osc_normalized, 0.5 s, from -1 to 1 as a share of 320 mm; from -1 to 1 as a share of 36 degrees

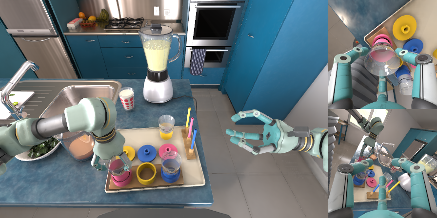R 394 -202 293, 21 98 0, 98 -21 0, 50, tips 0 -33 147, 29 16 146, -29 17 147. L 382 164 135, 0 0 -100, 100 0 0, 68, tips 0 42 147, 37 -21 147, -36 -21 146. Base. Head 0 43. Camera 108 -1 644, 73 0 -68, 0 -100 0

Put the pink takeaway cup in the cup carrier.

[0.000, 0.000, 0.000, 0.000, 0.000, 0.000, 0.29, 0.000, 0.000, 0.000, 0.000, 0.000, 0.000, 0.000, 0.000, 0.000, 0.001, -0.001, -0.046, 0.000, 0.000, 0.000, 0.25, 0.000, 0.000, 0.000, 0.000, 0.000, 0.000, 0.000, 0.000, 0.000, 0.000, 0.000, 0.000, 0.000, 0.000]
